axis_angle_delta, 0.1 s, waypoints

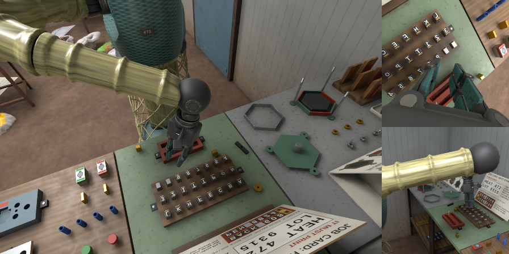R 722 15 980, 4 -29 -96, -69 -70 18, 30. Base. Camera 1083 16 1529, -64 9 -76, 22 97 -6

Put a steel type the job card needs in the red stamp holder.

position: 6.7 0.0 -1.9; rotation: -0.37 -0.43 -0.83 20.8
base: 0.0 0.0 0.0
